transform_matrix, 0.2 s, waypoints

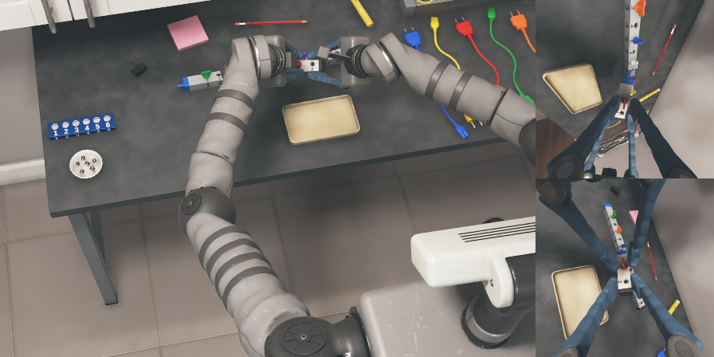R 763 22 125, 54 40 -74, 84 -16 53, 24. L 769 69 135, 41 -47 -78, 85 -13 52, 18. Camera -281 392 1720, 44 -12 -89, -22 -98 2
right matrix: -0.093 0.836 0.541 0.763 0.903 -0.158 0.399 0.022 0.419 0.525 -0.740 0.125; gripper: 0.024
left matrix: 0.346 0.845 0.407 0.769 0.873 -0.131 -0.470 0.069 -0.344 0.518 -0.783 0.135; gripper: 0.018

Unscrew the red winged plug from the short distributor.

right matrix: -0.094 0.836 0.541 0.763 0.903 -0.158 0.400 0.022 0.420 0.526 -0.740 0.125; gripper: 0.000
left matrix: 0.346 0.843 0.412 0.772 0.874 -0.130 -0.468 0.067 -0.341 0.522 -0.782 0.132
